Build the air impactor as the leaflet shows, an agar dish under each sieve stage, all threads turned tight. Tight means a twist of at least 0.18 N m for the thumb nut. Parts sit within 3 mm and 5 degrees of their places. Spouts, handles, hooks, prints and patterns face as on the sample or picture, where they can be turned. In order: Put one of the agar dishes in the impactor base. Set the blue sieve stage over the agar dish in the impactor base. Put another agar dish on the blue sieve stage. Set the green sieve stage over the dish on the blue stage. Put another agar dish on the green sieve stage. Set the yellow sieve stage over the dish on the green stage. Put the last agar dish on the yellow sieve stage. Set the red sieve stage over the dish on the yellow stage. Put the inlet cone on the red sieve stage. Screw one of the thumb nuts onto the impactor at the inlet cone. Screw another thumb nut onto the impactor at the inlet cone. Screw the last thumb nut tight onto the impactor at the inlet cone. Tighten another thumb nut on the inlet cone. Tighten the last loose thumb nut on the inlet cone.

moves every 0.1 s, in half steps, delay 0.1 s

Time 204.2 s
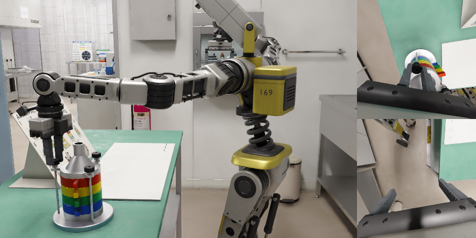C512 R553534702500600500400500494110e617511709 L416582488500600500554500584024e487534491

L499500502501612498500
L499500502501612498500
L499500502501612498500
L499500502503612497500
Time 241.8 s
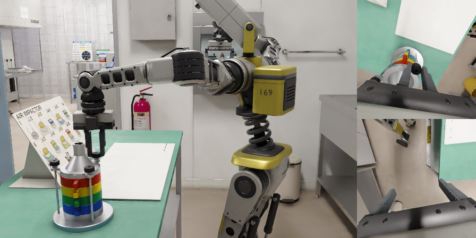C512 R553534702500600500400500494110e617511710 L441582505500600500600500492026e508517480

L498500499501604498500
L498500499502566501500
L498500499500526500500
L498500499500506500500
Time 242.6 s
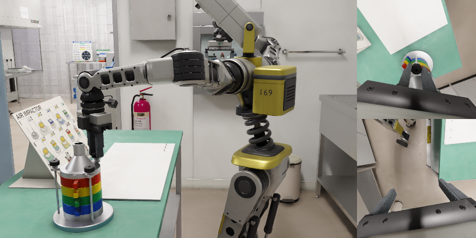C512 R553534702500600500400500494110e617511710 L441582505501600500568500427025e507517480

L499500502500564500500
L499500502500528500500
L502500501
L502500501500504500504
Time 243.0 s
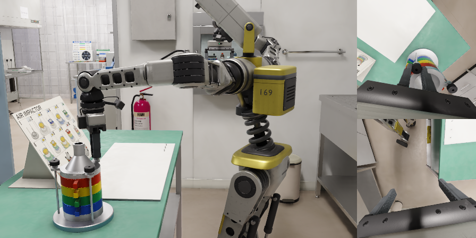C512 R553534702500600500400500494110e617511709 L440582505500600500539500408024e507519480

hold
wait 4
L502500501500504500510
L502500501500502500509
L502500501500502500500
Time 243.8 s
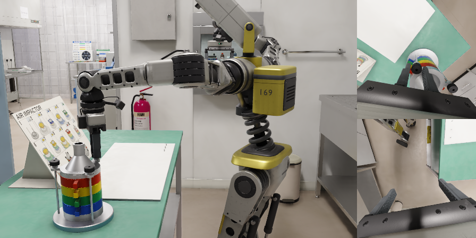C512 R553534702500600500400500494110e617511710 L441582505500600500538500407034e508519480

hold
hold
hold
L498476499
L500450500500500500503
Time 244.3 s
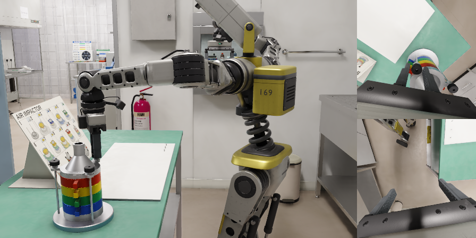C512 R553534702500600500400500494110e617511710 L441582505500600500537500407033e508519480

L502422501
L511410506500500500531
L542432519
L573464532501500498530
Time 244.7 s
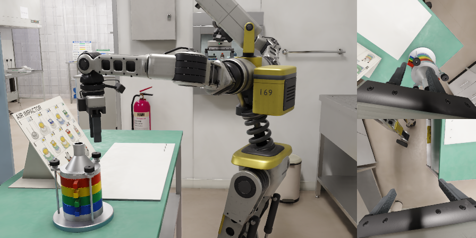C512 R553534702500600500400500494110e617511710 L442567506500600500537500407064e509518480

L590484539e561484486
L590496541500500500517
L577502535
L556502526
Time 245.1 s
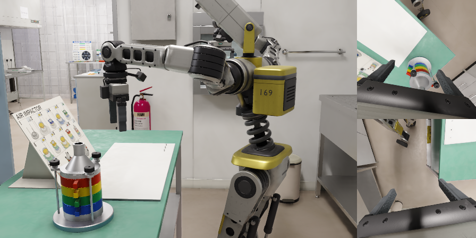C512 R553534702500600500400500494110e617511709 L459562513500600500537500407110e521514477

L530502514
L511502506
L502500501
hold
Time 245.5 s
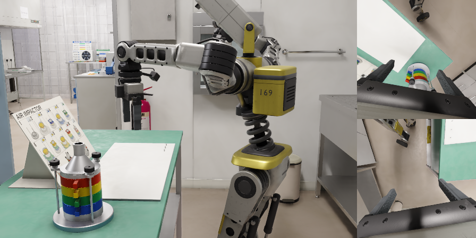C512 R553534702500600500400500494110e617511709 L466562517500600500537500407110e526513477

hold
hold
hold
hold
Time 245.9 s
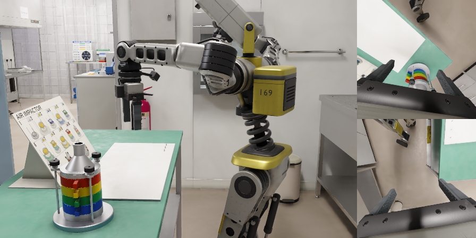C512 R553534702500600500400500494110e617511709 L466562517500600500537500407110e526513477

hold
hold
hold
hold
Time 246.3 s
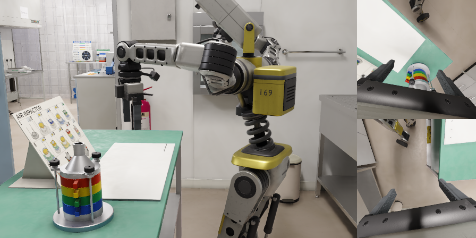C512 R553534702500600500400500494110e617511709 L466562517500600500537500407110e526513477

done
